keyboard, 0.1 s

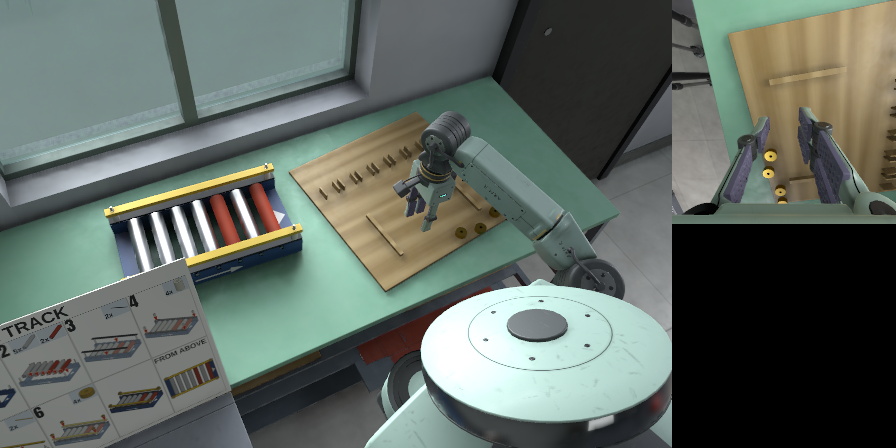R 236 979 726, -1 100 -1, -42 0 91, 37. Base. Camera 1083, 4 81 58, 100 -5 0

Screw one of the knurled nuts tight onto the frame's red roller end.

> d11 f1 w2 q4
